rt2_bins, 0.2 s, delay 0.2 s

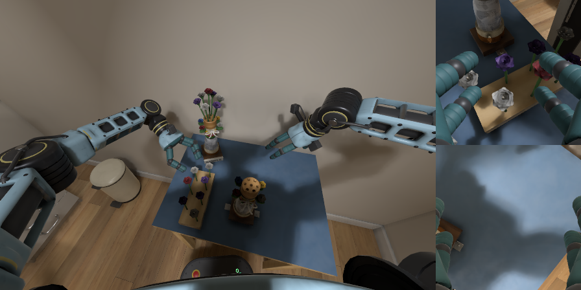R 452 -270 221, 30 8 -95, 26 -97 0, 112, tips 18 -65 131, 19 65 131, -19 64 131, -19 -65 131. L 442 68 179, -62 -59 -51, -68 73 -2, 52, tips 19 34 131, 19 -34 131, -19 -35 131, -19 34 131. Base. Camera 130 -6 650, 63 -5 -78, -7 -100 0

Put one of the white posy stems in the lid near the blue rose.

0 128 128 128 128 128 128 0 128 128 128 128 128 128 128 128 128 128 128 128 128 128 128 128 128 128 136 128 128 128 128 128 128 128 128 128 128 128 128 128 128 128
